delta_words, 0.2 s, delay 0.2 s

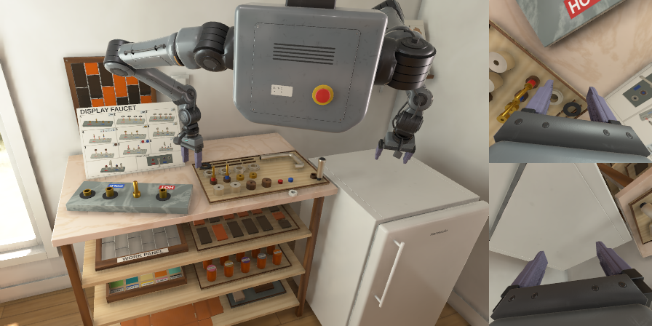R 594 578 1145, 11 88 46, -97 0 23, 94. L -194 678 1233, 1 100 0, -79 1 61, 65. Base. Camera 766, 2 48 88, 100 -4 0

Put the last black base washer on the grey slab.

R right 0 L right 39 down 12 away 83 ccw 11 B500500500
